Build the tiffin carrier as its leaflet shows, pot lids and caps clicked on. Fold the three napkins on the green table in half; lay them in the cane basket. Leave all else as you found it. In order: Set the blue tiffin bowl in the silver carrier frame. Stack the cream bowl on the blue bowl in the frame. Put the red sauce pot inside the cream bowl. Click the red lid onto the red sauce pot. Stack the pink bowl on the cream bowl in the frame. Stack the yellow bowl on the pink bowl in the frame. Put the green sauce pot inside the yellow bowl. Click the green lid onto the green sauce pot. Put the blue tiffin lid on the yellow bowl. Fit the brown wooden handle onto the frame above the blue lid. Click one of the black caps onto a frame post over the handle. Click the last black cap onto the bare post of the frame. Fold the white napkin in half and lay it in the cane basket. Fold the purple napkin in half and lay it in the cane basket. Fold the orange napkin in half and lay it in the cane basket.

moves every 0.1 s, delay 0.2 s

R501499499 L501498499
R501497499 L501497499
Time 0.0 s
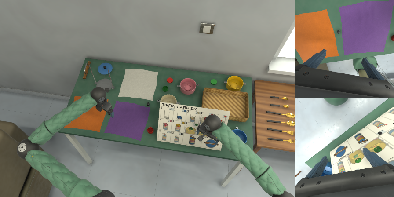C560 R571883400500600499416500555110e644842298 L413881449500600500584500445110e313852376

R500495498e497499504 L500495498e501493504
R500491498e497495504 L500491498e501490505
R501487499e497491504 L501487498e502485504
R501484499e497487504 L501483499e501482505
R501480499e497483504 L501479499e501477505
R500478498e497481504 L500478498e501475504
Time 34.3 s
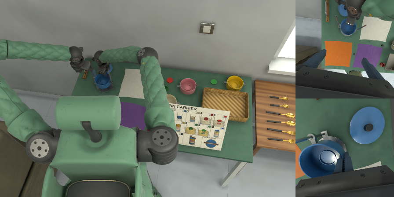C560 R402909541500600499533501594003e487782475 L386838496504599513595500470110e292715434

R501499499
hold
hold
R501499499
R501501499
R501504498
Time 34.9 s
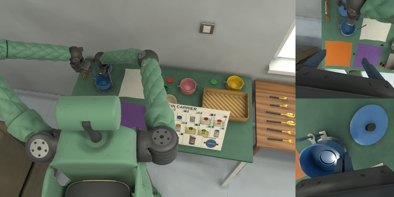C560 R402911541500600500533500594003e488787475 L386837496504599513595500470110e292715434

R501505498
R501505498
R501505499
R501504499
R501502499
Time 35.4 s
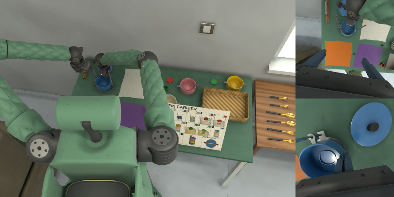C560 R402915540500600500533500594003e487789474 L386837496504599513595500470110e292715434

hold
R501499498
hold
hold
R501499498500500500527
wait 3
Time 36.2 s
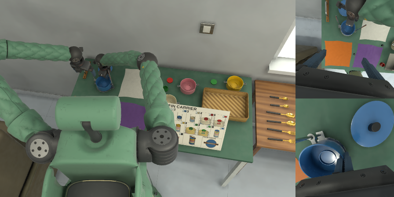C560 R402916540500600500533500594003e486791474 L386837496504599513595500470110e292715434

R501498499
hold
hold
hold
R501490499500500500504
R501481499
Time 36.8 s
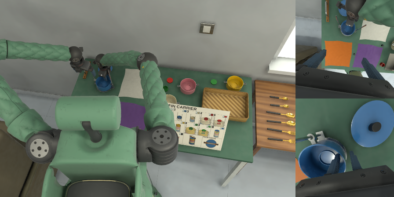C560 R402916540500600499533501594030e486791473 L386837496504599513595500470110e292715434

R501470499
R501462499
R500452499
R500447498
R501445499e501471503
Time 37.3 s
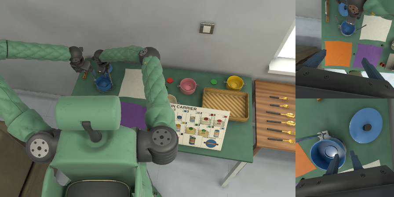C560 R402903540500600499533500594034e490782475 L386838496504599513595500470110e292715434

R501446499e500472502
R501445499e502474501
R501445499e503477500
R502444499e503479500
R506448497e506479499
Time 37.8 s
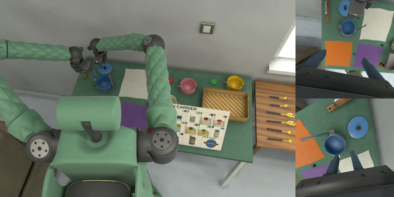C560 R402875540500600500533500594034e496761477 L386838496504599513595500470110e292715434

R519458492
R534469487500499500500
R545486483500498500500
R549495482500498500500
R551499481500498500500
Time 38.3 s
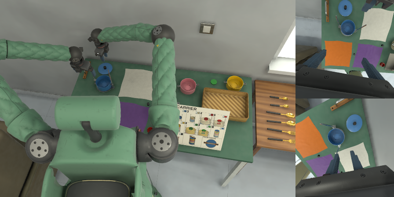C560 R412853537500600500532500595034e508744476 L386838496504599513595500470110e292715434

R551500480499498500500
R551500481500497500500e540497492
R550500481500497500500e537496491
R550499480
R550499480499498500500
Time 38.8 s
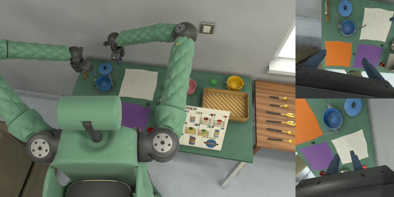C560 R438853527500600500527500596034e534737472 L386838496504599513595500470110e291715434

R551501481
R551502481500498500500e537502486
R550505481500497500500e542512484
R549508481e545524483
R548514481500498500500e541525483
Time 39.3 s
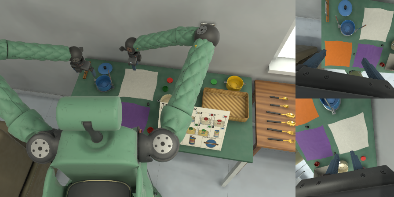C560 R462854517500600500525500597034e558733462 L387837496504599513595500470110e291715434

R548516481500498499500e540526481
R546517481500498499500e539532480
R547518480e537526478
R547518481500498500500e532520478
R546518481e536527473
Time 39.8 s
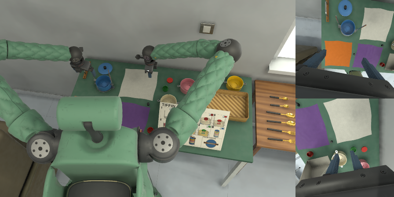C560 R488862507500600500520500598034e583744450 L386838496504599513595500470110e291715434

R545519481500498500500e533527473
R544523482
R533531487500499500500
R521540490e507536493 Le505504506
R510542495e500539500
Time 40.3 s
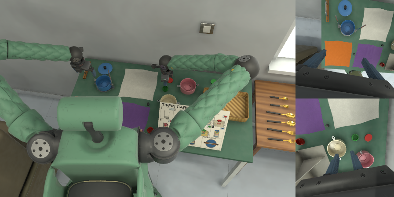C560 R512873497500600500517500598034e603755433 L387837495504599513595500470110e291715434

R505539497e493528507
R501529499e489517511
R500520498e491513509
R500509498e493508507
R500501498500499500500e495505505
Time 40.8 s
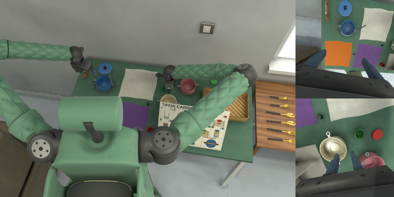C560 R519895495500600500517500599034e604769432 L387837496504599513595500470110e291715434

hold
R499499499
hold
hold
hold
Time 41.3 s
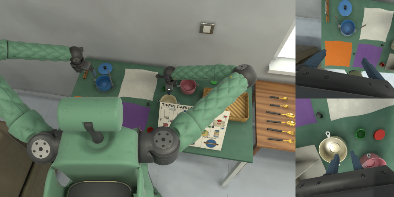C560 R519896494500600500516500599034e604770432 L387837495504599513595500470110e291715434

R498499500
hold
hold
hold
R501505499
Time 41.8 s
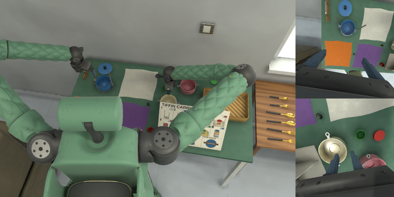C560 R518897495500600500516500599034e603770433 L387837496504599513595500470110e291715434

R502513500
R502522501
R503527502
R503531501500501500500
R501530500e486518511
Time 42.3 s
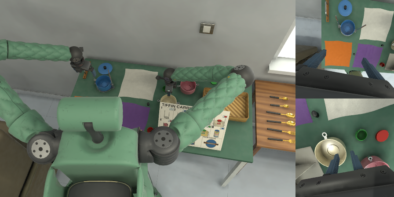C560 R519904495500600500516500599034e602773434 L387837496504599513595500470110e291715434

R500524498
R500516499
R500508498
R500501499
hold
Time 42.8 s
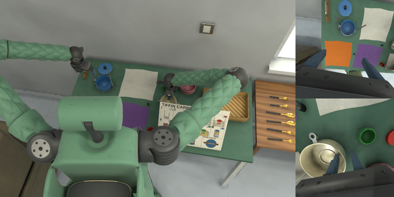C560 R520917496500600499517501599034e598781436 L387838496504599513595500470110e291715434

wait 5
R500498498
hold
hold
hold
R500499499500500500466
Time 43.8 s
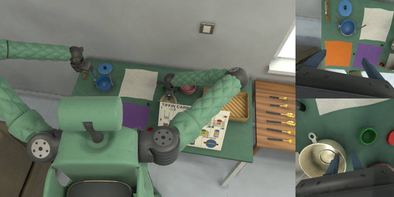C560 R520917495500600500517501599034e598781436 L387837496504599513595500470110e291715434

hold
hold
R500498499
hold
hold
hold
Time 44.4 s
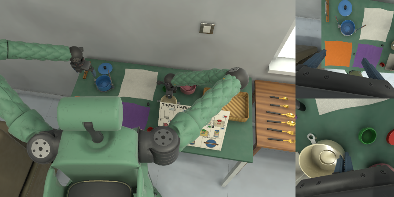C560 R520917496500600500517501599003e598781436 L387837496504599513595500470110e291715434

hold
R500490499
R500481499
R500470499
R499462499e504482499
R495454501
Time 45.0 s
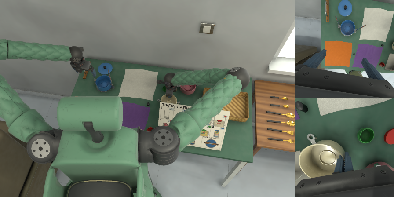C560 R520914496500600500517500599003e599780435 L387837496504599513595500470110e291715434

R490450502
R478455507500501499500
R467462512500502500500e480488521
R461466514e474488526
R459465515500502500500e471489527
